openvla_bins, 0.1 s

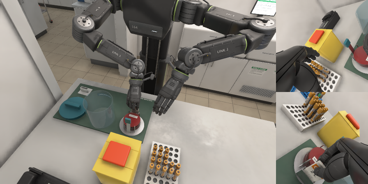R -8 76 780, -5 73 69, -8 68 -73, 2, tips 13 31 104, 17 46 105, 3 44 104, -10 41 103, -23 42 92. L 105 43 634, -3 69 72, 66 -53 53, 81, tips 13 20 98, 18 -98 99, 3 -99 100, -11 -99 97, -23 -95 80. Base. Camera 711, 2 -69 -72

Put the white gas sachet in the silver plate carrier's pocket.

128 128 128 128 128 128 0 128 128 128 128 128 128 128 128 128 128 128 128 128 128 128 128 128 128 128 128 128 255 128 128 128 128 128 128 128 128 128 128 128 128 128 128 128 128 128 128
